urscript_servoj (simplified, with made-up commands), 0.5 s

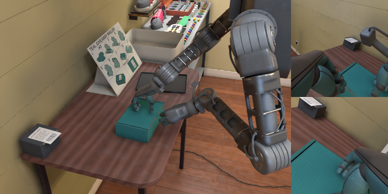R joints 36 24 -78 102 4 -80 81, 448 -11 925, 0 1 -100, 100 -5 0, 46, tips 13 15 124, 21 76 125, 4 76 125, -13 76 122. L joints -23 23 -49 122 -58 -67 135, 337 66 966, 60 -43 -67, -58 -81 0, 0, tips 13 -40 124, 22 -48 125, 4 -50 125, -13 -51 122. Torso joints 612. Base. Camera 71 1099 1741, 26 -80 -54, -95 -30 -2
right: servoj([0.6284, 0.4222, -1.3651, 1.7831, 0.0689, -1.3916, 1.4157])
right: rq_move(134)
right: set_thumb([0.013, 0.015, 0.124])
right: set_index([0.021, 0.076, 0.125])
right: set_middle([0.004, 0.076, 0.125])
right: set_ring([-0.013, 0.076, 0.122])
left: servoj([-0.3984, 0.3979, -0.8578, 2.1325, -1.0062, -1.1769, 2.3646])
left: rq_move(255)
left: set_thumb([0.013, -0.040, 0.124])
left: set_index([0.022, -0.048, 0.125])
left: set_middle([0.004, -0.050, 0.125])
left: set_ring([-0.013, -0.051, 0.122])
set_torso([0.612])
set_base([0.000, 0.000, 0.0000])

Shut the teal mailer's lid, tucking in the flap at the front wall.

right: servoj([0.6183, 0.4222, -1.3725, 1.7701, 0.0591, -1.3774, 1.4226])
right: rq_move(137)
right: set_thumb([0.014, 0.018, 0.125])
right: set_index([0.021, 0.076, 0.126])
right: set_middle([0.004, 0.077, 0.125])
right: set_ring([-0.012, 0.076, 0.121])
left: servoj([-0.4037, 0.4004, -0.8580, 2.1369, -1.0095, -1.1793, 2.3656])
left: set_thumb([0.014, -0.045, 0.122])
left: set_index([0.022, -0.051, 0.125])
left: set_middle([0.005, -0.050, 0.125])
set_base([0.000, 0.000, 0.0001])
